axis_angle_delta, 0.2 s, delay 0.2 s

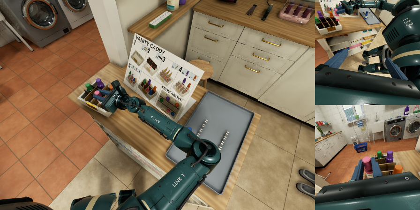R 547 -124 1014, 54 81 -20, 83 -55 0, 23. L 240 258 1183, 0 -81 -59, -99 -9 13, 110. Base. Camera 118 -336 1542, 53 -7 -84, -15 -99 -1

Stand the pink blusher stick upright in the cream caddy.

right position: 3.6 3.8 -1.1; rotation: 0.43 -0.23 0.87 0.1; gripper: 0.0
left position: 0.0 0.0 0.0
base: 0.0 0.0 0.0
